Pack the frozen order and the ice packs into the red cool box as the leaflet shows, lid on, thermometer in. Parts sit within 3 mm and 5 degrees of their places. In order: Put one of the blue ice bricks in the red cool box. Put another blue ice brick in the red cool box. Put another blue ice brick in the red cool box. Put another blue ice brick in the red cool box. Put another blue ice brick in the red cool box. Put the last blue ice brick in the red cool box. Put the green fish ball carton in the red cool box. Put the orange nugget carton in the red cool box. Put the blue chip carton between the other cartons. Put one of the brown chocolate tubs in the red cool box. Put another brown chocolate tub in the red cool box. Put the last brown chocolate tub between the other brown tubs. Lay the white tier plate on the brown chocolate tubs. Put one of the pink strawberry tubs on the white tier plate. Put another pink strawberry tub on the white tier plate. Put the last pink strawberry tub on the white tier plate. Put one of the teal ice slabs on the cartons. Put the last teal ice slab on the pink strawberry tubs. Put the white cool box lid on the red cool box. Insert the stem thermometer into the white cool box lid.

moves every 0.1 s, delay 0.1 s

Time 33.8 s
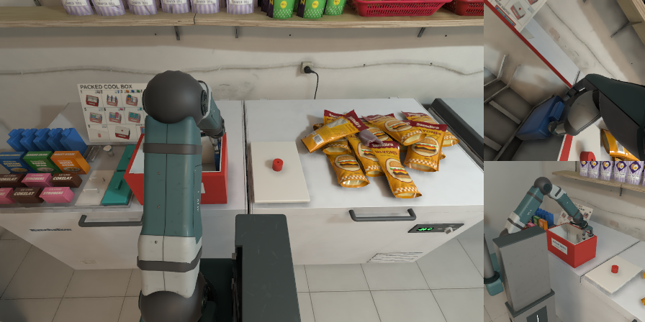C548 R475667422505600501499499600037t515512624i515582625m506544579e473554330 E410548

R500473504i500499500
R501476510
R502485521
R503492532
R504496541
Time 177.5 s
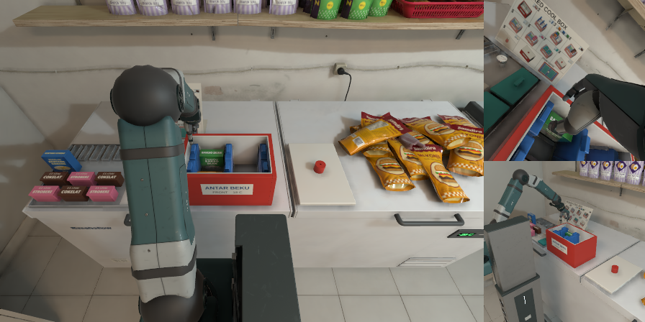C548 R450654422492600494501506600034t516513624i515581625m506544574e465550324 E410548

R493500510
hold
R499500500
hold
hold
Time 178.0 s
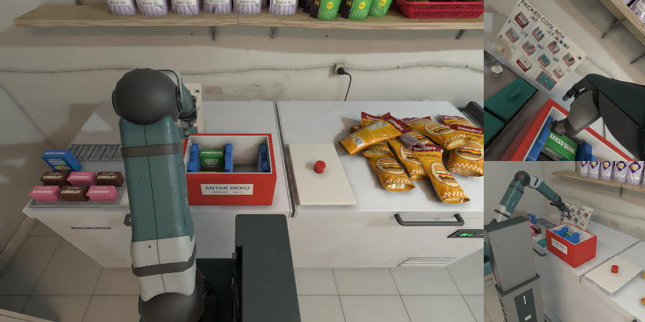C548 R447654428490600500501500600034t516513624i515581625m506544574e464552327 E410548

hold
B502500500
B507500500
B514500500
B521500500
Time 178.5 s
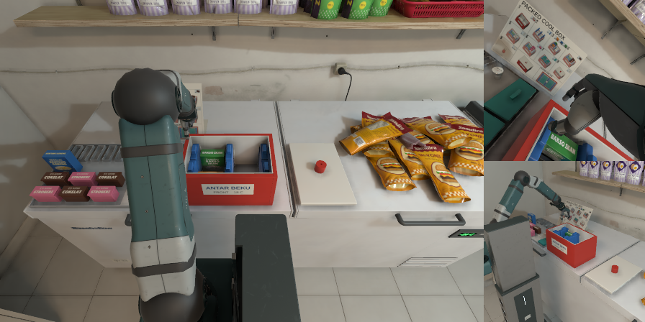C548 R446653428490600500501500600034t516513624i515581625m506544574e464552327 E410548

B529500500
B536500500
B542500500
B548500501
B554500501
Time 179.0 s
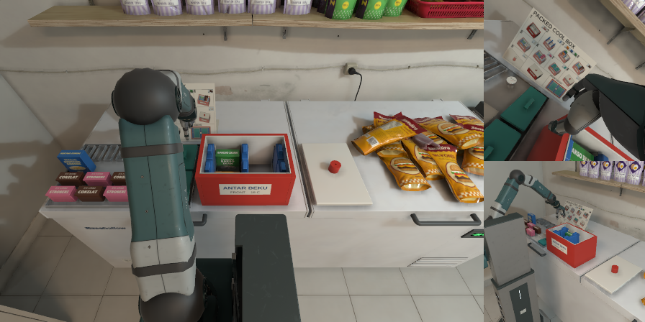C548 R447653428490600500501500600034t516513624i515581625m506544574e466552327 E410548

B559500501
B563500500
B567500500
B569500500
B571500501
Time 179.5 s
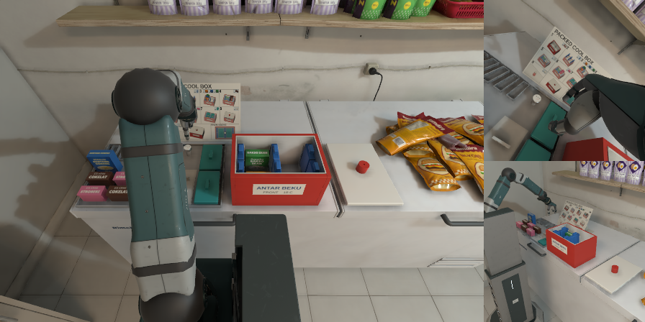C548 R447653428490600500501500600034t516513624i515581625m506544574e467552327 E410548

B572500501
B572500501
B572500501
B571500500
B569500500
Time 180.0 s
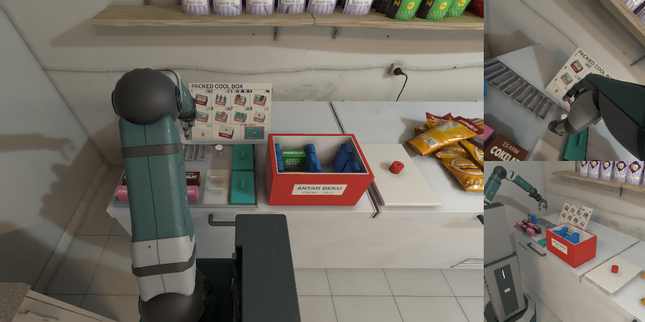C548 R447653428490600500501500600034t516513624i515581625m506544574e468552327 E410548

B566500500
B563500501
B558500501
B553500501
B548500500
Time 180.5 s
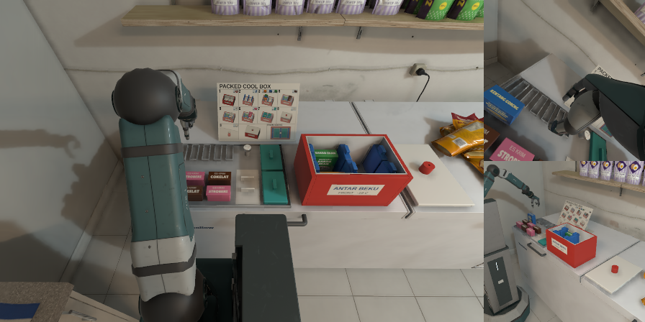C548 R447654428490600500501500600034t516513624i515581625m506544574e467552327 E410548

B542500500
B535500500
B528500500
B521500500
B514500500
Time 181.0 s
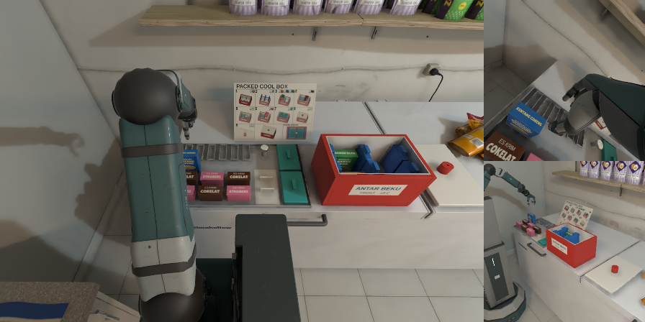C548 R447654428490600500501500600034t516513624i515581625m506544574e465552327 E410548

hold
hold
hold
hold
hold
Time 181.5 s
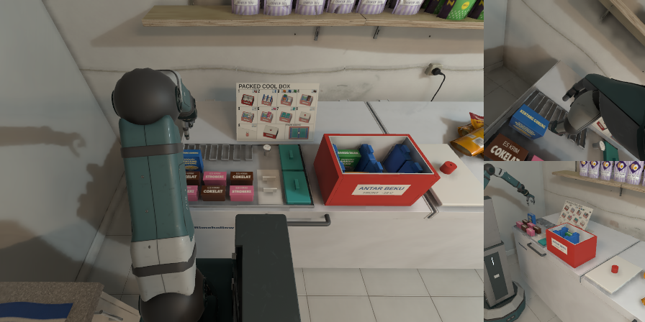C548 R447653428490600500501500600034t516513624i515581625m506544574e463552327 E410548

hold
hold
R497507500t500495500i500505500
R494516500500500501500
R491528500
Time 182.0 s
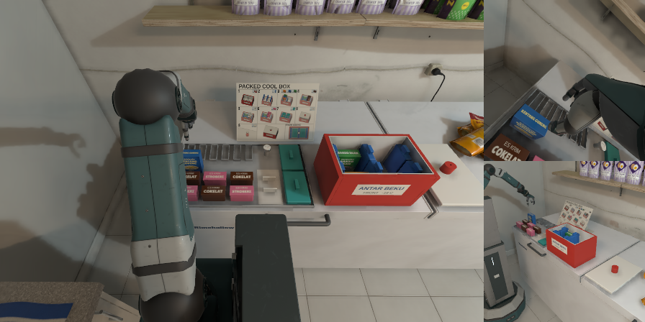C548 R446656428490600500501500600037t515511624i515583625m506544574e463552328 E410548

R490537499500500502500
R490541499
R492539500
R495530500500500501500
R498520500
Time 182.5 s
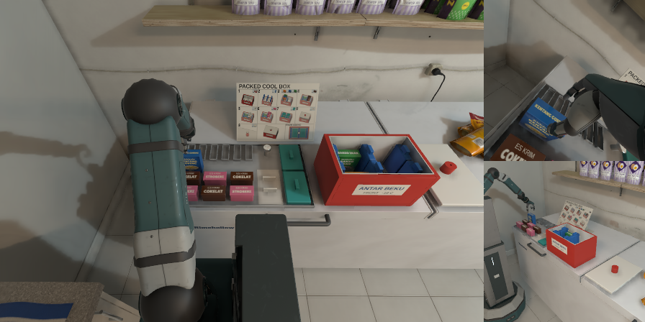C548 R441675428488599500501500600041t515508624i515585625m506544574e461561336 E410548

R499510499
R500503499
hold
hold
R500505500
R500510500
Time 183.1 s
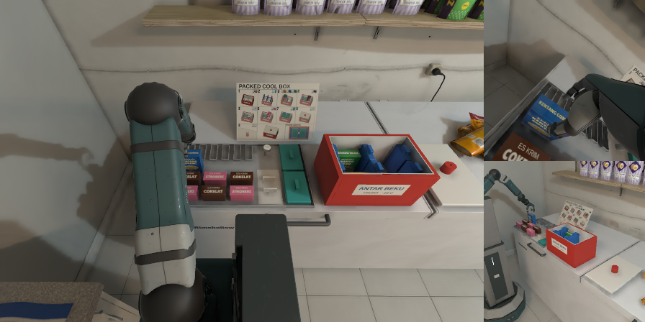C548 R441679428488599500501500600041t515508624i515585625m506544574e460564338 E410548

R500513501
R500515500
R500514500
R500511500
R500506500
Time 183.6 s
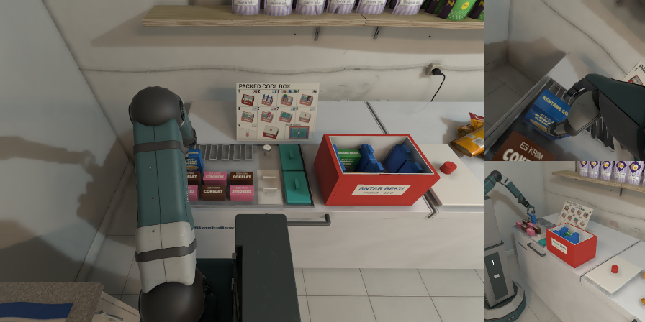C548 R441685428488599500501500600041t515508624i515585625m506544574e460568341 E410548

hold
hold
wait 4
Rt500513500i500488500
hold
Rt500512500i500488500
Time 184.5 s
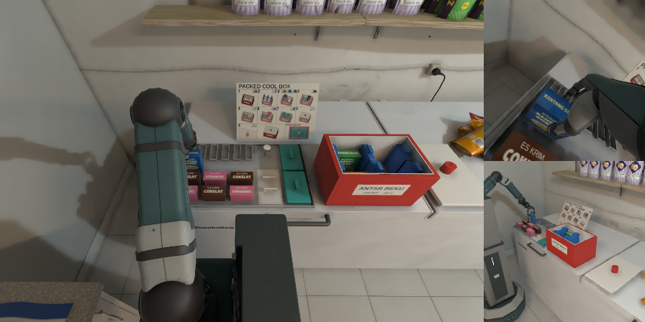C548 R441687428488599500501500600038t515510625i515583625m506544574e460569342 E410548

hold
Rt500502499i501495499
Rt501513497i502485497m500500497
Rt502524494i503475493
R500500500t502527493i503473492m500500497
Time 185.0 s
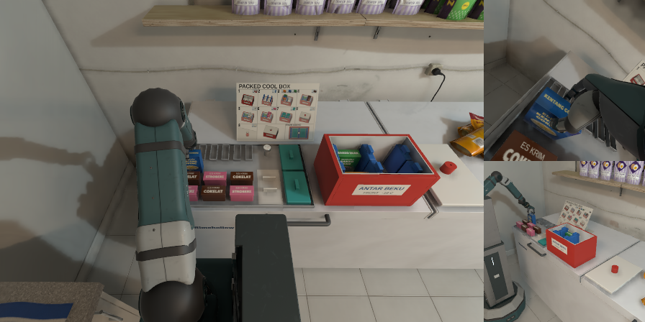C548 R441687428488599500501500600024t515519624i515573625m506544573e460569342 E410548

R500496500t502529492i503472491m500500497
R500489500i504472491m500500497
R500478500m500500497
R500467499m500500497
R501458498
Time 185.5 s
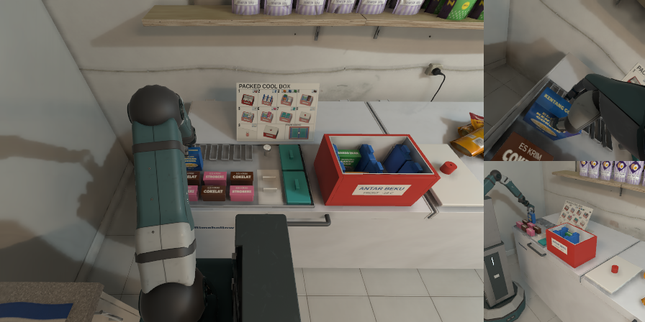C548 R441681428488599500501500600023t515520624i515572625m506544568e460566340 E410548

R501451496t502529492m500500497
R501449490500500500500
R502450482m500500497
R502452477
R502454474
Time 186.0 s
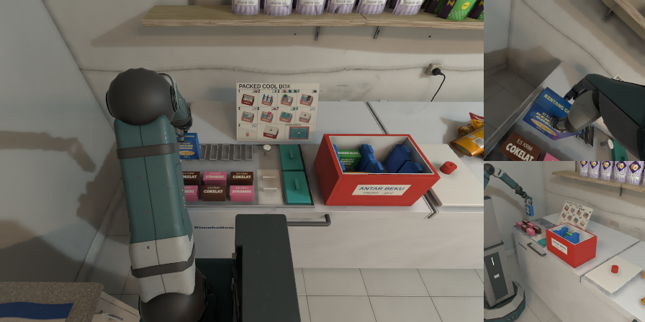C548 R442655422487599501501500600023t515520624i515572625m507544564e462551326 E410548

R503456473m500501499
R503458474500499500500
R502465479
R501475485
R500486491
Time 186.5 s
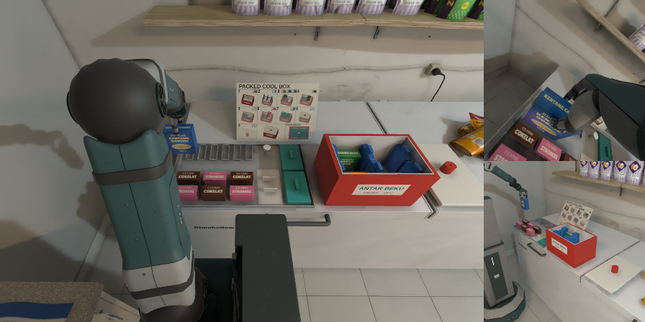C548 R443634410487599501501499600024t515520624i515572625m507545563e465539307 E410548

R500494497
hold
R500499500
hold
B499500500
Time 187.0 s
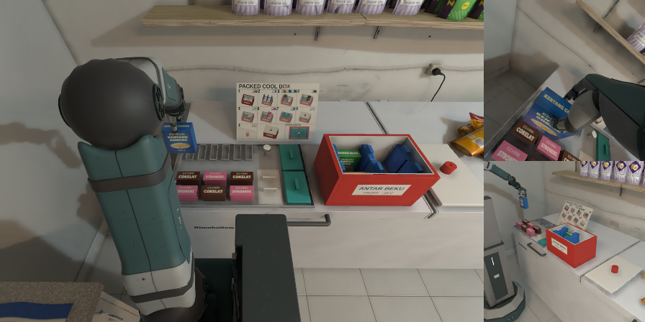C548 R443632408488599501500499600024t515520624i515572625m507545563e465538303 E410548

B494500500
B487500500
B480500500
B474500501
B468500501
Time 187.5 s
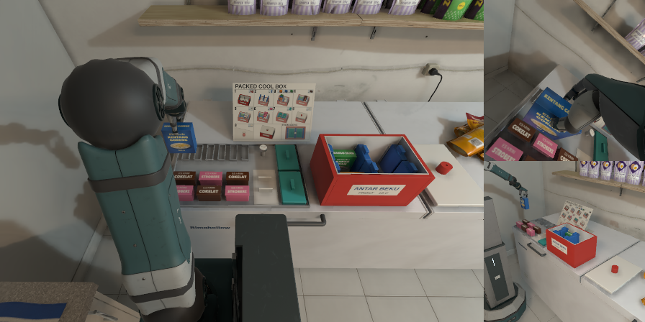C548 R443632408488599501500499600024t515520624i515572625m507545563e464538303 E410548

B461500501
B455500501
B451500501
B446500501
B441500501
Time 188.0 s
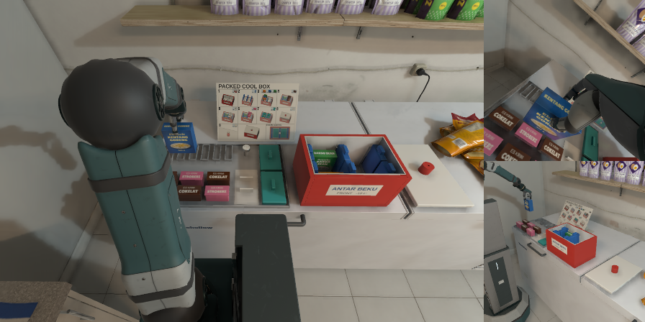C548 R443632408488599501500499600024t515520624i515572625m507545563e462538303 E410548

B437500501
B434500501
B431500501
Rt504529491 B429500501
B428500502
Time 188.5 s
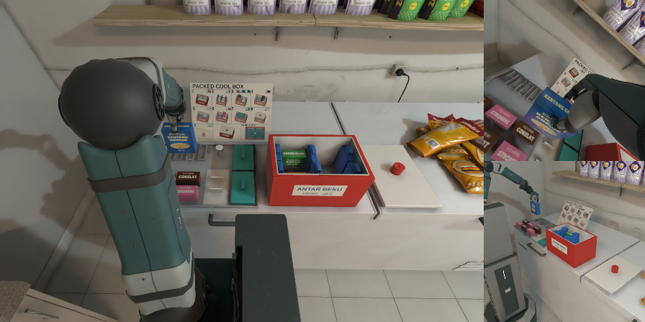C548 R443632408488599501500499600024t515520624i515572625m507545563e462538303 E410548

B427500502
B426500501
B427500501
B428500502
B430500502
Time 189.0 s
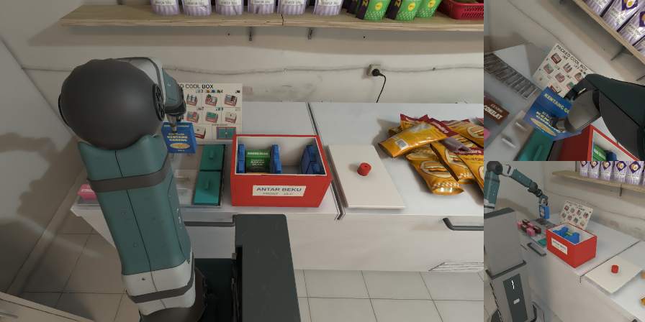C548 R443632408487599501500499600024t516520624i515572625m507545563e461538303 E410548

B432500501
B435500501
Rt501529492 B438500501
B442500501
B447500501
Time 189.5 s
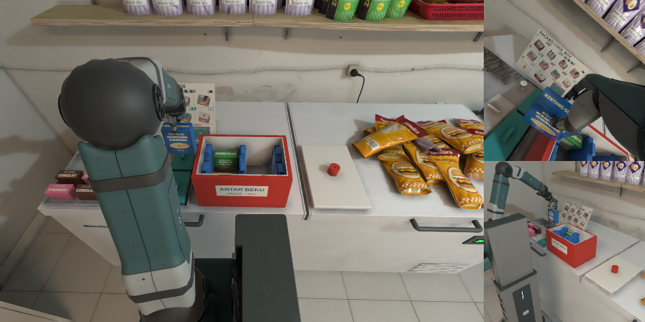C548 R443632408487599501500499600024t516520624i515572625m507545563e462538303 E410548

B452500501
B457500501
B463500501
B470500501
B476500500
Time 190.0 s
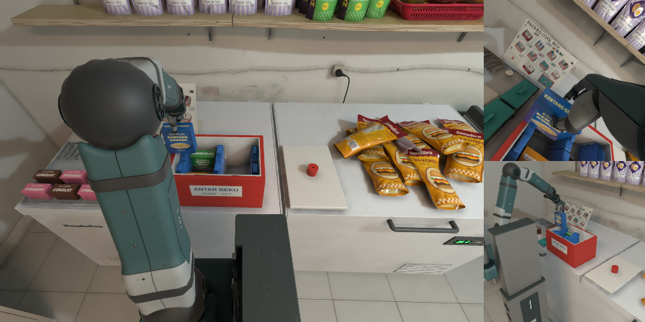C548 R443632408487599501500499600024t515520624i515572625m507545563e463538303 E410548

B482500500
B489500500
hold
hold
hold
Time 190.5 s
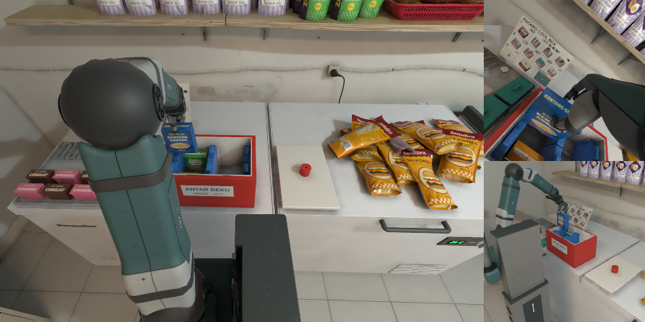C548 R443632408487599501500499600024t515520624i515572625m507545563e465538303 E410548

hold
hold
R507501498500501499500t503528492
R513504497499502499500
R516509497499502499500
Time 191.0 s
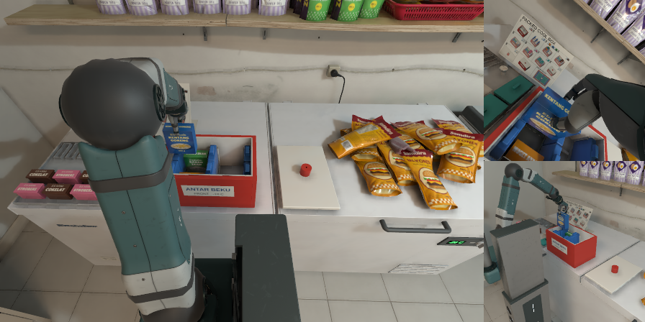C548 R445633408488599501501500600024t515520624i515572625m507545563e466537303 E410548

R515514497
R510516498500501499500
R504514500
R502508500
hold
